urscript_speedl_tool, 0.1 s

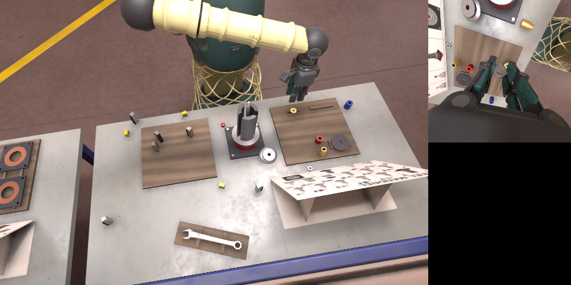R 248 779 585, 1 100 -1, -15 1 99, 23. Base. Camera 993, -5 89 45, 100 6 0

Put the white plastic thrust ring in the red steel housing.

speedl(in_tool([0.184, -0.056, -0.137, 0.00, 0.00, 0.00]), a=5)
rq_move(208)
set_base([0.000, 0.000, 0.00])
